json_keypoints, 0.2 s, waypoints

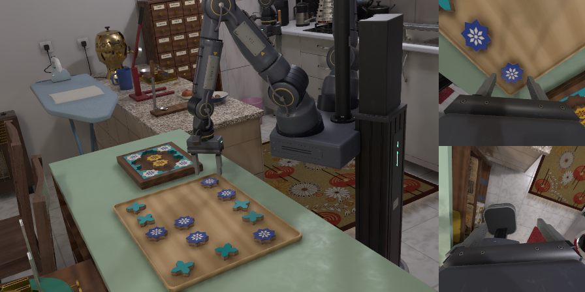R 396 -202 317, 0 0 -100, 0 -100 0, 110. L 246 429 57, 0 0 -100, 92 38 0, 67. Base. Camera -731 1443 694, 62 -69 -36, -77 -63 -11
{"right": {"points": [396.7, -202.4, 437.0, 396.5, -137.4, 317.0, 396.4, -267.4, 317.0]}, "left": {"points": [245.6, 428.2, 177.1, 286.1, 445.3, 57.2, 205.7, 412.0, 57.0]}, "base": [0.0, 0.0, 0.000]}

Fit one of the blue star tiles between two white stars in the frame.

{"right": {"points": [396.5, -202.0, 437.2, 396.4, -137.0, 317.2, 396.3, -267.0, 317.2]}, "left": {"points": [246.4, 428.1, 146.7, 286.8, 445.2, 26.8, 206.4, 411.8, 26.5]}, "base": [0.1, 0.0, -0.001]}
